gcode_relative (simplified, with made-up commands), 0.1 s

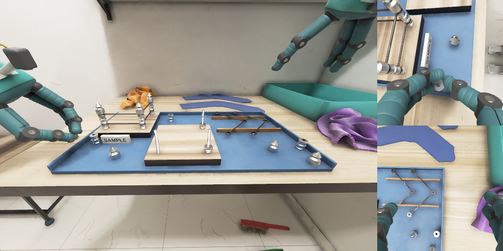R 521 -285 194, 45 3 -89, 8 -100 1, 123, tips 0 -71 146, 12 69 147, -12 69 147. L 421 241 71, 23 -44 -87, -97 -6 -22, 4, tips 0 12 145, 12 -3 144, -12 -15 147. Base. Head -1 28. Camera 193 -1 202, 89 -1 -46, -1 -100 0

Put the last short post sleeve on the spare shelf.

T1 G91 G1 X0.0 Y0.0 Z0.0 A0.0 B0.0 C0.0 S104.9
T1 M100 (thumb) 0.0 2.3 0.2
T1 M100 (index) 0.0 -3.1 -0.2
T1 M100 (middle) 0.0 -2.5 -0.2
T2 G91 G1 X2.1 Y-2.2 Z10.5 A0.0 B0.0 C1.9 S0.0
T2 M100 (middle) 0.0 1.1 -0.4
